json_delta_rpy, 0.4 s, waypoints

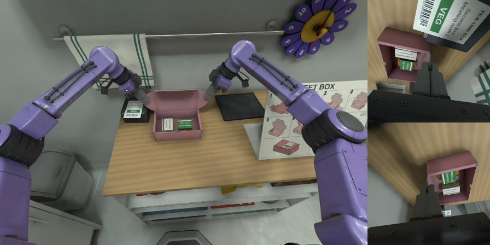R 649 -137 1001, 7 43 -90, -100 8 -4, 2. L 646 134 998, 10 -43 -89, 99 11 6, 6. Base. Camera 128 -4 1441, 65 -4 -76, -5 -100 0

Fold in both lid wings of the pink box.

{"right": {"position": {"x": -26.7, "y": 9.0, "z": -2.1}, "rotation": {"roll": 2.4, "pitch": -1.6, "yaw": -31.0}, "grip": 0.00}, "left": {"position": {"x": -23.0, "y": -8.5, "z": -2.1}, "rotation": {"roll": -2.2, "pitch": 0.1, "yaw": 31.0}, "grip": 0.00}}
